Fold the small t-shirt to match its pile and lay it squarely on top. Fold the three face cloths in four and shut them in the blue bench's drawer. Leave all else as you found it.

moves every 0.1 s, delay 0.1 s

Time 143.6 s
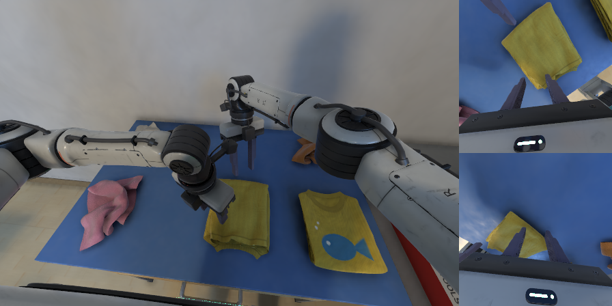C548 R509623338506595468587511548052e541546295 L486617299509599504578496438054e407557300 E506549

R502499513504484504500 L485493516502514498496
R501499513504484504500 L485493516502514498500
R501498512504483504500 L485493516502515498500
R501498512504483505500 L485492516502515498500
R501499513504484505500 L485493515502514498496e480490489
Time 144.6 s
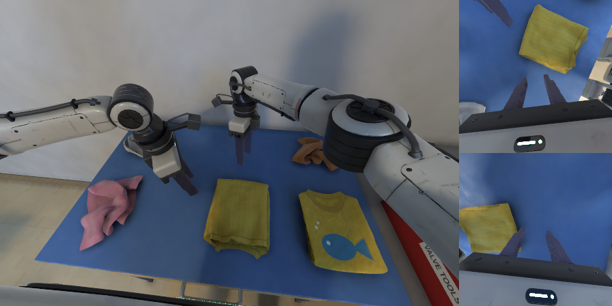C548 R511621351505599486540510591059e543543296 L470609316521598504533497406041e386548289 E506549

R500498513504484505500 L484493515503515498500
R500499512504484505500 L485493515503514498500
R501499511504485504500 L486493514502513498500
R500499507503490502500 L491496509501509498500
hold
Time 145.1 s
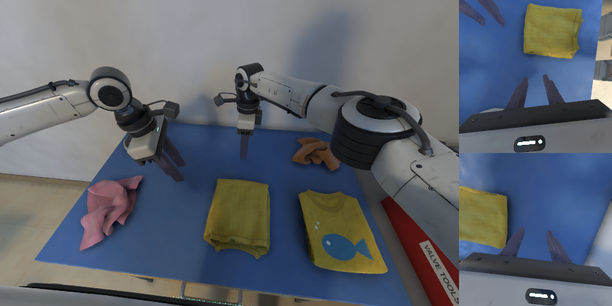C548 R511620358500600495511505599059e546542296 L462605324526597502508500400042e381546284 E506549

hold
hold
hold
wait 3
B495500500
B484500500
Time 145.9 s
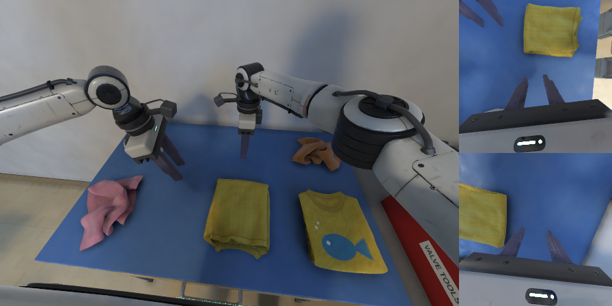C548 R511620358500600495510505599059e547542296 L462605324526597501507500400042e380546284 E506549

B468500500
B455500500
L500499498 B448500500
B450500500
B459500500
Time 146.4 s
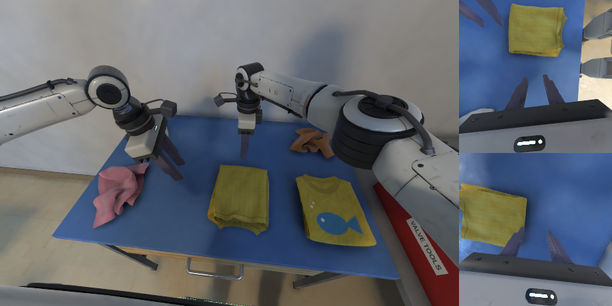C548 R511620358500600495510505599059e547542296 L462605324526597501506500400042e380546284 E506549

B473500500
hold
hold
hold
hold
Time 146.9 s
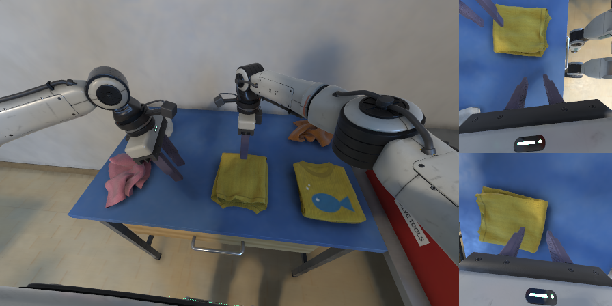C548 R511620358500600495510505599059e547542296 L462605324526597502507500400042e380546284 E506549

R499499499
hold
hold
hold
hold
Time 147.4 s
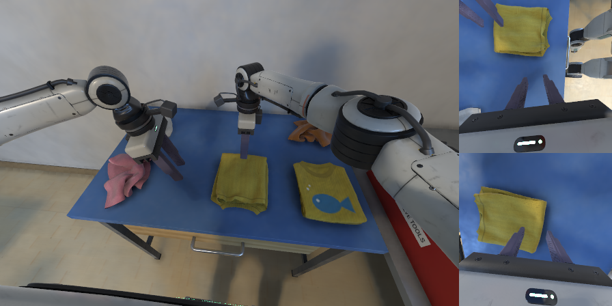C548 R511620358500600495510505599059e547542296 L462605324526597501507500400042e380546284 E506549

R500504500
R500508500499500500500
R499511499
R499513499499500500500
R500515499499500500500
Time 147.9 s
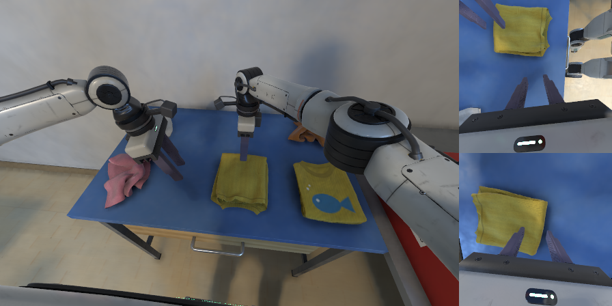C548 R511624358500600494510506599059e544544296 L462605324526597501507500400042e380546284 E506549

R500514499499501501500
R499510500
R499506500499500500500
R499503500
Re500501499
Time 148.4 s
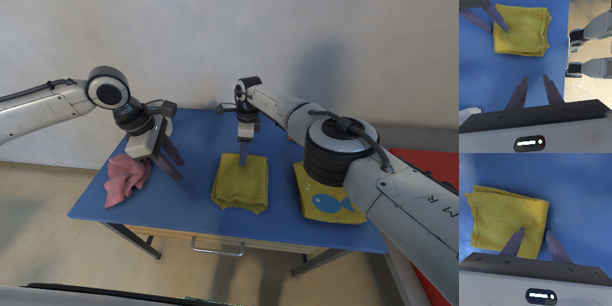C548 R510630357499600492511508599059e537549293 L462605324526597501507500400042e380546284 E506549

Re506499501
hold
hold
hold
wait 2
R500500499
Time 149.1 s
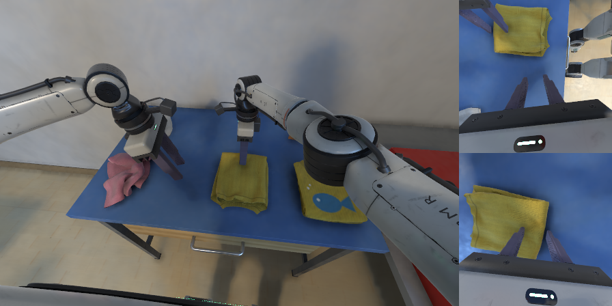C548 R510629357499600492511508599059e536548293 L462604324526597501507500400042e380546284 E506549

R500500498 B502500500
R500500495 B505500500
R500500493e529495505 B508500500
R499501490 B510500500
R498500488 B512500500
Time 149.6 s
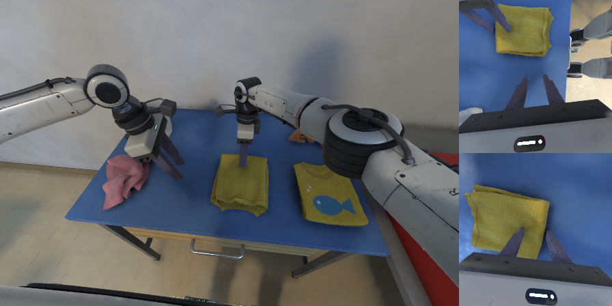C548 R510629355499600492511508599059e544547295 L462604324526597502507500400042e380546283 E506549

R499500486 B514500500
R499500486 B514500500
R499500487 B513500500
R499500489 B511500500
R499500491 B509500500
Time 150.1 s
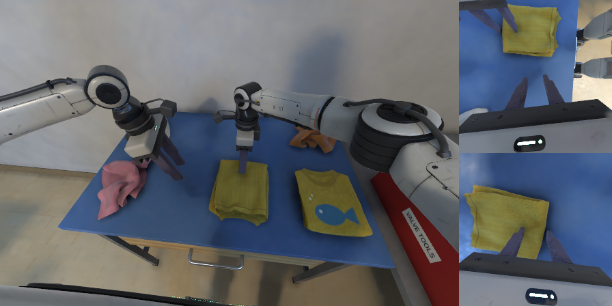C548 R509629348499600492511508599059e556545296 L462605324526597501507500400042e380546283 E506549

R500500493 B507500500
R500500496
R500500498
hold
hold
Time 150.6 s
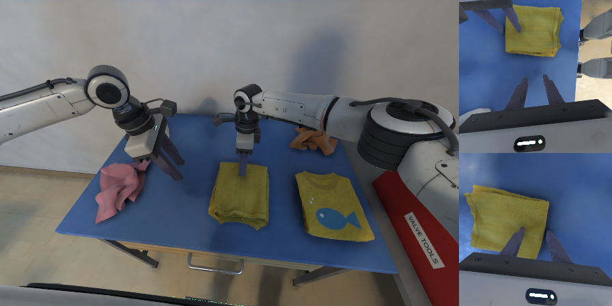C548 R509629345499600492511508599059e559544297 L462605324526597501507500400042e380546284 E506549

hold
R500502500
R500505500
R500507500
R500507501499500500500
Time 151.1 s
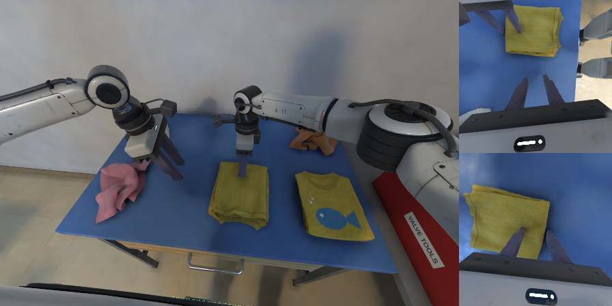C548 R509631345499600492511508599059e558545296 L462605324526597501507500400042e380546284 E506549

R499506501
R499505500
R500504500
R500502500500500500495
R500502499
R500502497499500500489
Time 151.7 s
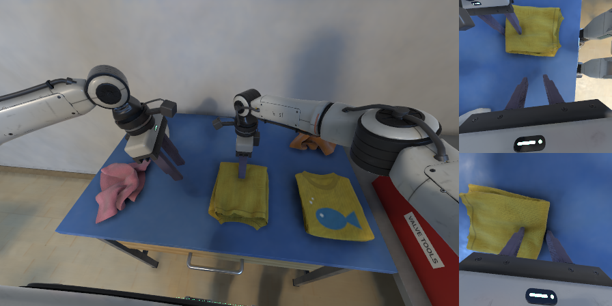C548 R509633345499600491511509599059e556547296 L462605324526597502507500400042e380546284 E506549

R500501496
R499501496499500500484
R500502497499500500500
R500502497498500501493
R500502496
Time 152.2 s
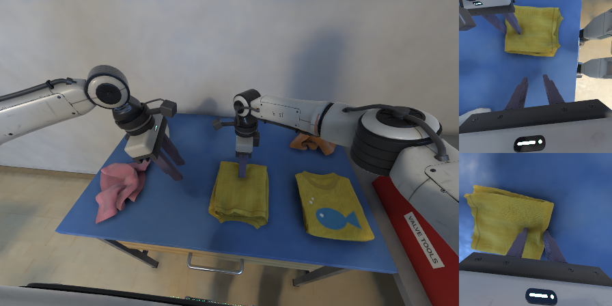C548 R509633344499599489511511599042e557547296 L462605324526597501507500400042e380546284 E506549

R500502496498500500494
R499502496498500500500
R499502496498500500494
R500501496497500500500
R500502496496500500494
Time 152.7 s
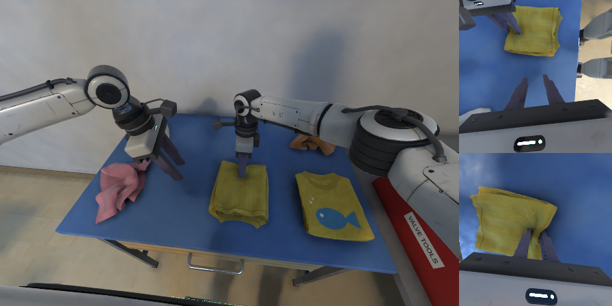C548 R509633342498599485511515598024e556547296 L462605324526597501507500400042e380546284 E506549

R499502496495500501500
R499501496495500501490
R500501496495500500490
R500502496495500500494
R499502497497500500494
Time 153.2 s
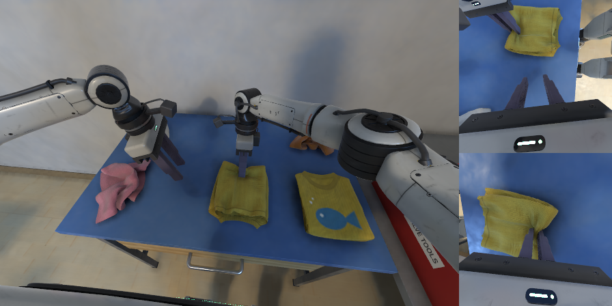C548 R509633340498597477511523597012e551549296 L462605324526597502507500400042e380546284 E506549

R499503498499500500495
hold
hold
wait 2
R499496497502500500500
R499489495503500500500
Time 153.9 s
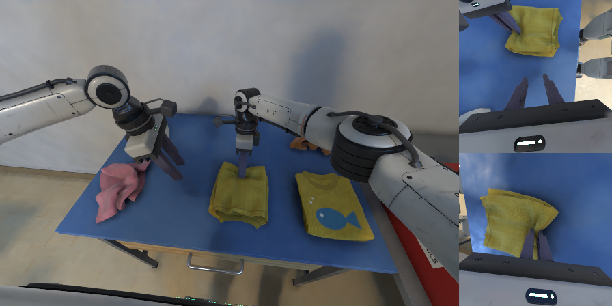C548 R509632340498597474511526596008e551549296 L462605324526597501507500400042e380546284 E506549

R500485494504500500500
R500483495503500500500
R499482495503500500500
R499482494503500500500
R500482493503500500500
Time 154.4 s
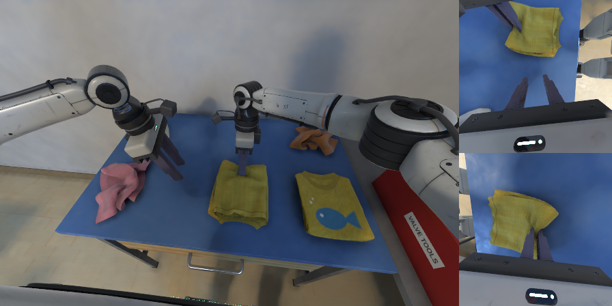C548 R508625337498598481511519598008e560543297 L462605324526597501507500400042e380546284 E506549

R500483493503500500500
R499482493503500500500
R499482492503500499500
R499481492503500499500
R499482492503500500500
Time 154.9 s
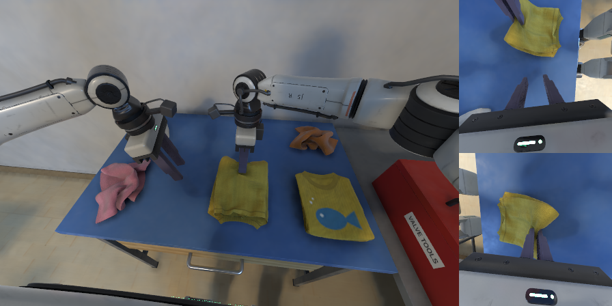C548 R508615333499599488511513599008e567535296 L462605324526597501507500400042e380546284 E506549

R500482492503500500500
R500481493503499500500
R500481493502500499500
R500480494502500499500
R501480495502500500500
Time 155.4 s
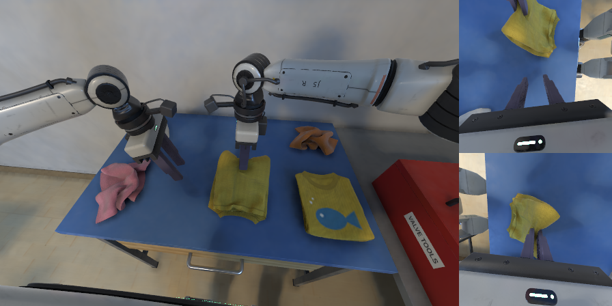C548 R508605329499600493511507599008e572528295 L462605324526597501507500400042e380546284 E506549

R502479496502500500500
R502478497502500500500
R502477497
R503477498501500499500
R504478499502500499500
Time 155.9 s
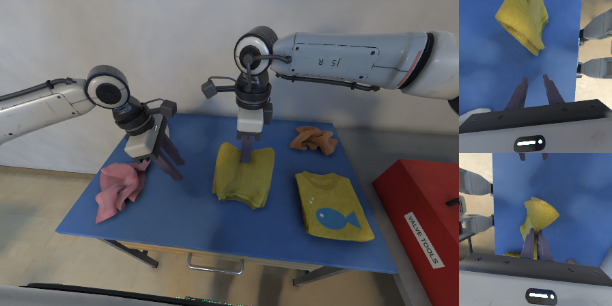C548 R508593327499600497511503599008e575522293 L462605324526597501507500400042e380546284 E506549

R504479499
R506480499501500500500
R508482501
R510484501e507489495
R512485502
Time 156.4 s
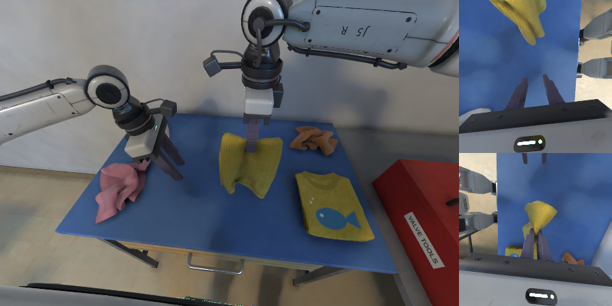C548 R511582326500600500511500599008e578516291 L462605324526597501507500400042e380546284 E506549

R513486502
R515487503
R515487503
R515487503
R514488502
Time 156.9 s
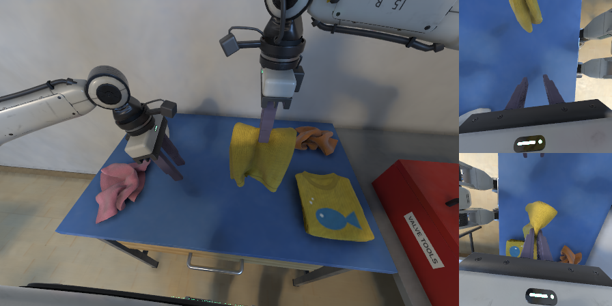C548 R519575328500600500511500599008e583512289 L462605324526597501507500400042e380546284 E506549

R508492501
hold
hold
hold
hold
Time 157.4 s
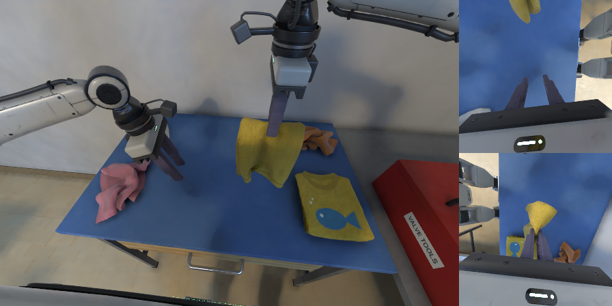C548 R522571328500600500511500599008e585511287 L462605324526597501507500400042e380546284 E506549

hold
hold
hold
hold
hold
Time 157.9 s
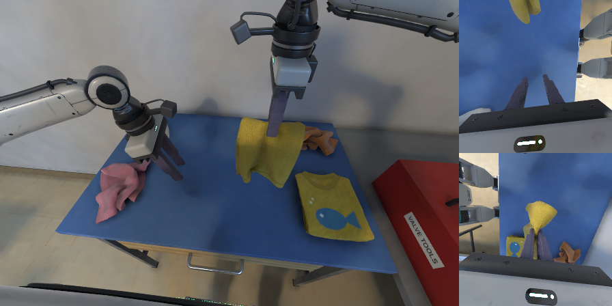C548 R522571328500600500511500599008e585511287 L462605324526597501507500400042e380546284 E506549

hold
hold
hold
hold
hold
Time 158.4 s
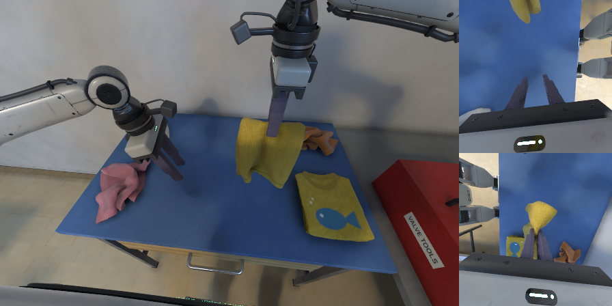C548 R522571328500600500511500599008e585511287 L462605324526597501507500400042e380546284 E506549

hold
hold
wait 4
B498500500
B489500500
B474500500
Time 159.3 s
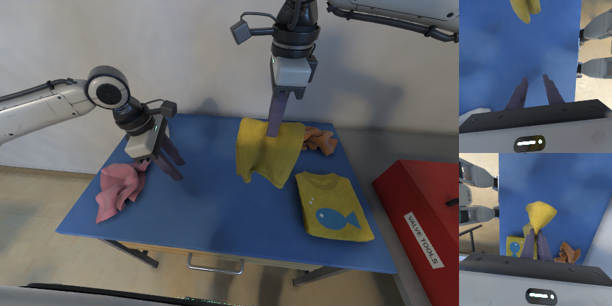C548 R522571328500600500511500599008e585511287 L462605324526597501507500400042e380546284 E506549

B460500500
R500498497 B451500500
B451500500
R500500501501500500500 B460500500
B475500500
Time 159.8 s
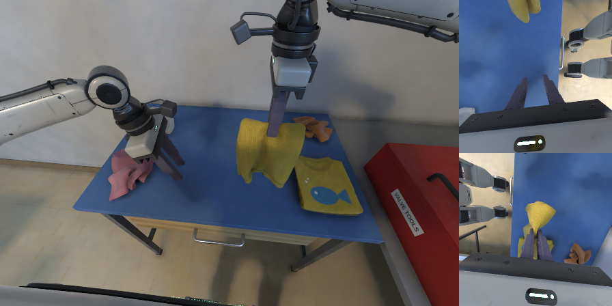C548 R523571328500600500511500599008e585511288 L462605324526597502507500400042e380546284 E506549

B491500500
hold
hold
hold
hold
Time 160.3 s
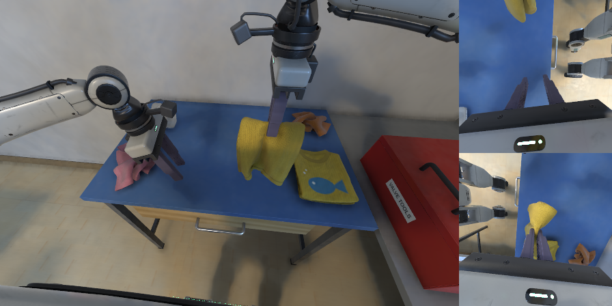C548 R522572328500600500511500599008e585511287 L462605324526597501507500400042e380546284 E506549

hold
hold
hold
hold
hold
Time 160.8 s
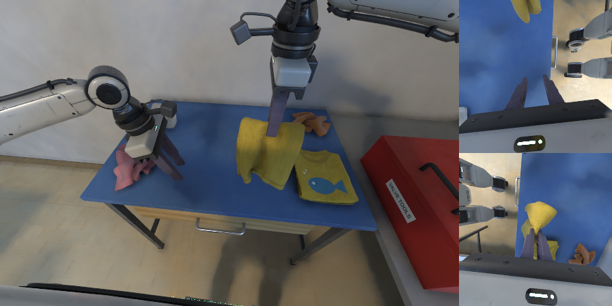C548 R522571328500600500511500599008e585511287 L462605324526597501507500400042e380546284 E506549

hold
hold
hold
hold
hold
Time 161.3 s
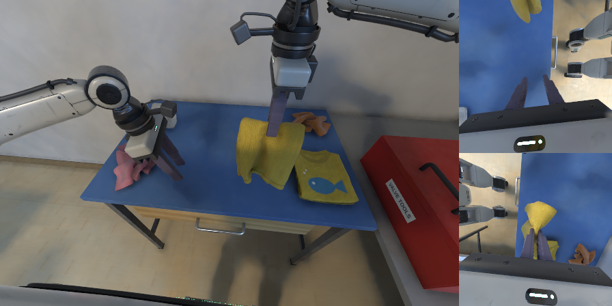C548 R522571328500600500511500599008e585511287 L462605324526597501507500400042e380546284 E506549

hold
hold
hold
R505500502502500500500 L506501504500501496506
R511499505504500500500 L512502509500501492513
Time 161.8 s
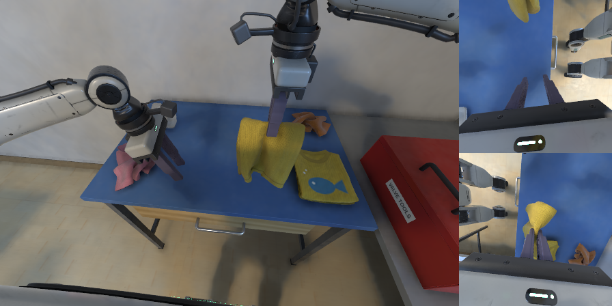C548 R522571328500600500511500599008e585511287 L462605324526597501507500400042e380546284 E506549

R516499507505500499500 L515502511500502491500
R518499508506500499500 L516502511500502491520
R519499508506500499500 L516502510500502491500
R520499509507500499500 L515502511500501491512
R522499510508500499500 L514502510500501491500
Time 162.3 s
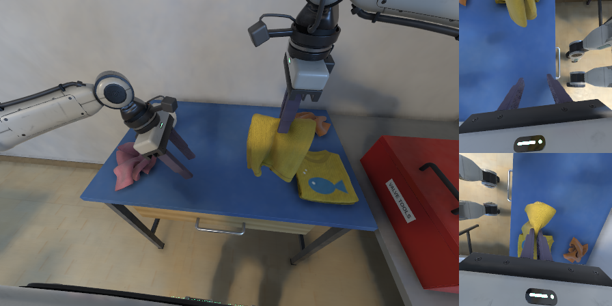C548 R531571332501600510511490599007e592511284 L469606329541591500503498400062e382550285 E506549

R524498510508500499500 L514502510500502491507
R525498511508500499500 L515502510500502491500
R525498511509500499500 L515502511500501491508
R525498511509500499500 L515502511500501491500
R526498511509500499500 L514501510501502490507
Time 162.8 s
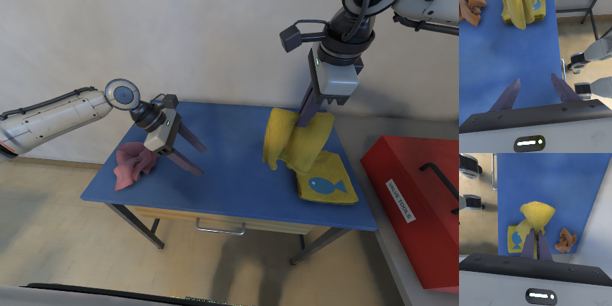C548 R543570338503597525511475596007e603512277 L477607335555583498500497400084e384554286 E506549

R526498512509500499500 L514502510500502491500
R526498512509500499500 L514501511500501491507
R526499511509500499500 L515501510500501491500
R526499510509500499500 L515501510500502491508
R525498510508500499500e515503483 L514501510500502491500
